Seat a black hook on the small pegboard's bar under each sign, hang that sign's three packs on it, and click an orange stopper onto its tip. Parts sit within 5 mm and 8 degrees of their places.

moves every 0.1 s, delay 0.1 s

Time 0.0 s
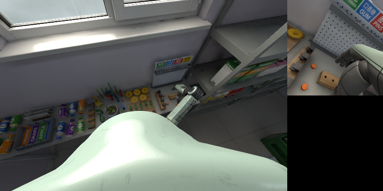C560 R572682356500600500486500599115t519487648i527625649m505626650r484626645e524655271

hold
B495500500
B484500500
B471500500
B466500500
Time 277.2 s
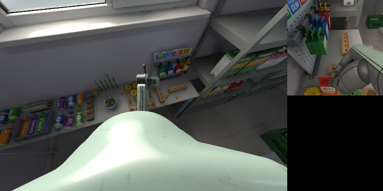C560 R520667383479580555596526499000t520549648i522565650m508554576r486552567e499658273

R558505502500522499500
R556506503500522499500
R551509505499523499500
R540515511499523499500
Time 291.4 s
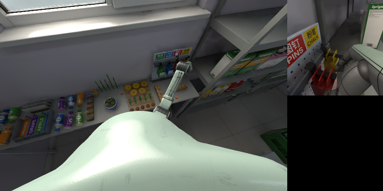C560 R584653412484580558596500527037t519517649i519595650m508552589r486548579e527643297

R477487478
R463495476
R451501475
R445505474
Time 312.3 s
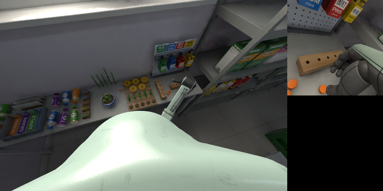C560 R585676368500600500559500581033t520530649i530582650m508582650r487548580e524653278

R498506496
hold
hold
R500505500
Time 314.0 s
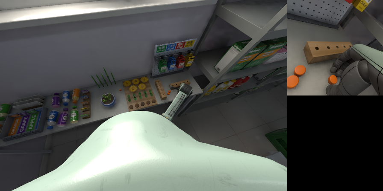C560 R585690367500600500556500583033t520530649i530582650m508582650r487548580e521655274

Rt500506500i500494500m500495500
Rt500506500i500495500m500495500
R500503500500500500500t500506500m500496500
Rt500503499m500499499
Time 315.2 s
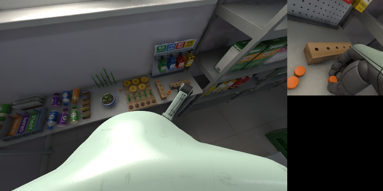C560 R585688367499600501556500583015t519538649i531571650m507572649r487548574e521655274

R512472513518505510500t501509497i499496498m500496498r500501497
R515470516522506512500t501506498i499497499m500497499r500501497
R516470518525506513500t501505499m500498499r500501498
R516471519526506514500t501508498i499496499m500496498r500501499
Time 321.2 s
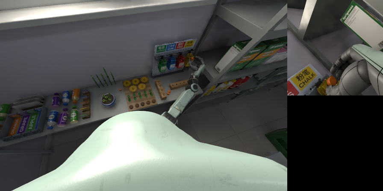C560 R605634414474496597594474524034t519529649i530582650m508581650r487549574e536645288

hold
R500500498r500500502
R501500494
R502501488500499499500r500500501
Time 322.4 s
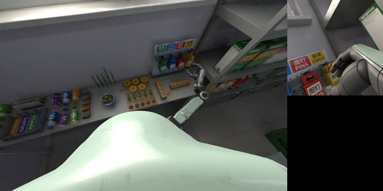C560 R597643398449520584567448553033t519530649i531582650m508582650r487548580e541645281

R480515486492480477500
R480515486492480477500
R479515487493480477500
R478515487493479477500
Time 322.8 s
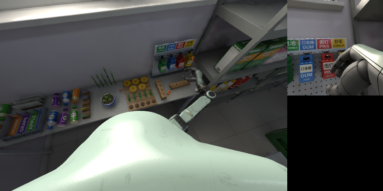C560 R588651391440548563528438574033t519530649i531582650m508582650r487548580e548641282

R478516487492479477500
R478515488492480477500
R476516488493480477500
R476516487493480477500
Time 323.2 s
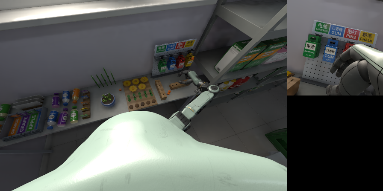C560 R579660384446574539484445582033t519530649i531582650m508582650r487548580e551637286

R476516487492480477500
R475516487492480477500
R474516488493480477500
R477519490493480477500
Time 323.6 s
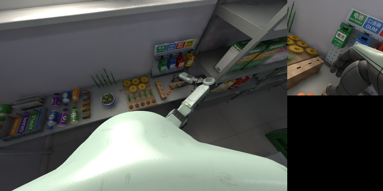C560 R569668377467593517444467576033t519530649i531582650m508582650r487548580e547638289

R481522492492480477500
R487520495494483481500
R493516498496488486500
R497510500497493492500
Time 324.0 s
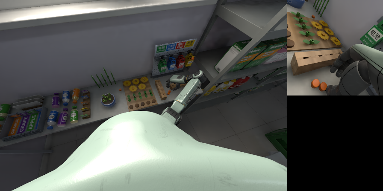C560 R563677373495600502420495560033t519530649i531582650m508582650r487548580e540639293

hold
hold
R500500500500500500500
hold
R500504500
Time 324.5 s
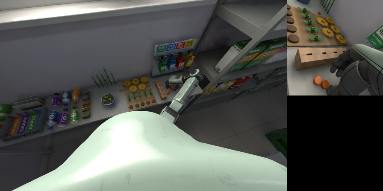C560 R563679373500600500417500557033t519530649i531582650m508582650r487548580e539639295

R501509499
R502514499
R502516500
R500517500
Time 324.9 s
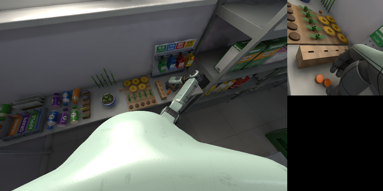C560 R564683373500600500417500556033t519530649i531582650m508582650r487548580e539640294

R500515500
R499511499
R500508500
hold
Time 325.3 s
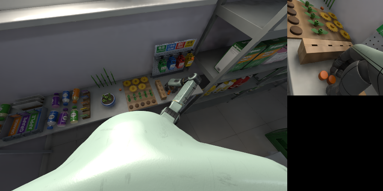C560 R564689373500600500417500556033t519530649i531582650m508582650r487548580e538640294

R500503500
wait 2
Rt500502500i500496500m500498500
Rt500506500i500494500m500495500
Rt500509500i500493500
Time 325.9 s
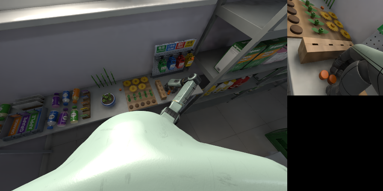C560 R564690374500600500417500556033t520530649i531582650m508582650r487548580e538640294

R500503499t500504500i499492499m500495500
Rt500504500i499494499m500495500
Rt500504500
Rt500503499m500499499
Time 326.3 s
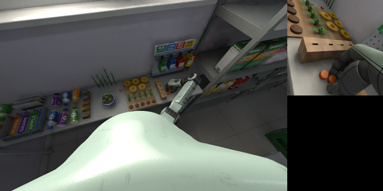C560 R564690373500600500418500557020t520536649i531574650m508575650r487548580e538640294

Rt500509497i499495498m500498498r500500497
Rt501515495i499492497m500495497r500500496
hold
R500501500i499491497r500500496
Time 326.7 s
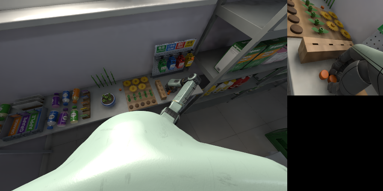C560 R564690373500600500417500556016t519539648i531574650m508572648r487548577e538640294

R500497500i499491498
R499490500502499500500r500500497
R497479500507498500500t502513497m500496499r500501497
R495472501513496499500
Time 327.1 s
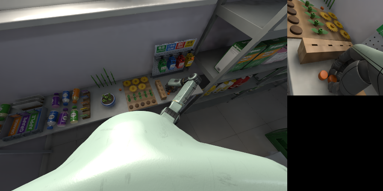C560 R564688373500600501417499556015t519539648i531574650m508572648r487548573e538640293

R492468502521494499500t503514496i498490497m499495498r500501497
R491468503527492500500
R490469503530491500500r500501497
R490470504531491500500
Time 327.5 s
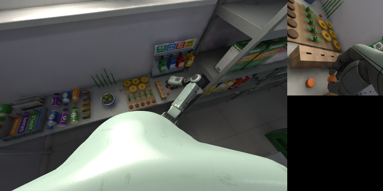C560 R561675376500595531413485546014t519539648i531574650m508571648r487550570e535646286

R490470505531491499500
R491470506532491499500r500502499
R491471506532491500500
R491472506532491500500
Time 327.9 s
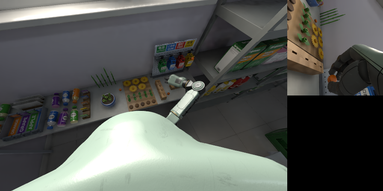C560 R556660379495571570407470523014t520539648i531574650m507571648r486551568e531651278

R491472507532491499500
R491472508531491499500
R491472508531491499500
R491474508530491500500
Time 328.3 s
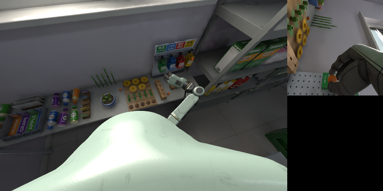C560 R551646383484532593406467495014t520539648i531574650m507571648r486552567e531652276

R493480507524493500500
R496486505516496500500
R498493503508498500500
hold
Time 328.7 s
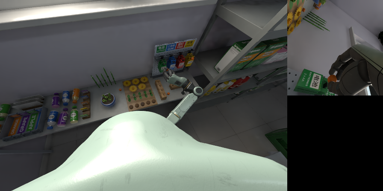C560 R548635386474498597407473474014t520539648i531574650m507571648r486552567e532650279

hold
R499500502
R498500505
R497499510
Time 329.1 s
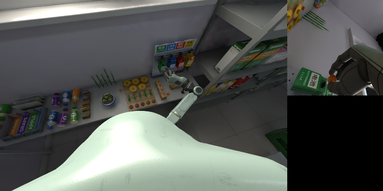C560 R548635387473496596407474473014t520539648i531574650m507571648r486552567e533649280

R495498514499500499500
R494498516
R495498516
R496499513
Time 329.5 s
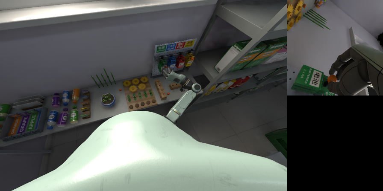C560 R546634393473497596407474473014t520539648i531574650m507571648r486552567e533648283

R497500510
R498499508
R498499507
R498500506
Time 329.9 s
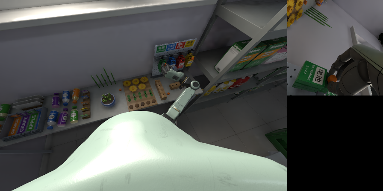C560 R545634398473497596407475473014t520539648i531573650m507571648r486552567e534646286

R498500505
hold
Rt502513496i497489496m501496499
hold
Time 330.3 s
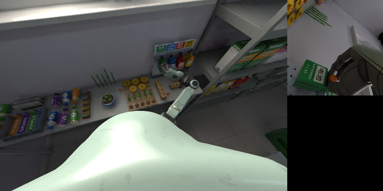C560 R544634399473497596407474473014t520540648i531573650m507571648r486552567e534646287

hold
hold
hold
R499501502
R499501499
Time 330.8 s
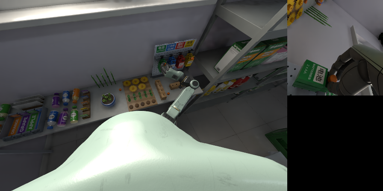C560 R544634399473497596407474473014t520539648i530573650m508571648r486552567e534646287

R499500497
R500500497
R501500496
hold
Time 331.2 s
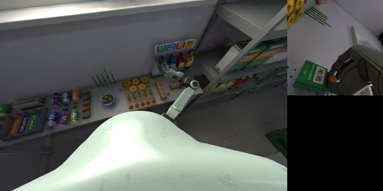C560 R544634398474497596407475474015t519539648i530573650m508571648r486552567e534646286

hold
Rt502511497i499493498m500497499
Rt501504499i500498499m500499499
Rt500499500i500500499m500501500
Ri499500500
Rt500499500i499500500m500501500
Ri500501500m500501500
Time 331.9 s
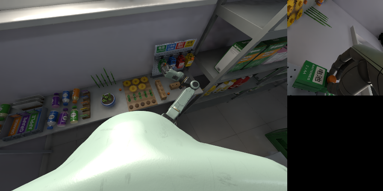C560 R544634397473497596407475474018t519536648i531574650m508572649r486552567e534646286

Rt500498500i500503500m500503500
Rt500493500i500508500m500508500r500498503
Ri500506500m500508501r500497507
Rt500496500r500497508
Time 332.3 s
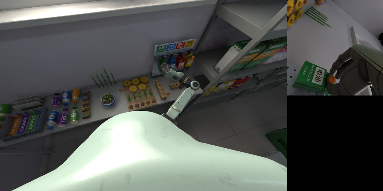C560 R545634397473497596407474473024t519534648i530578650m508576649r487552568e534647286

R500500499r500498508
R501500496m500501500
R502500492r500500504
R504502486498501501500
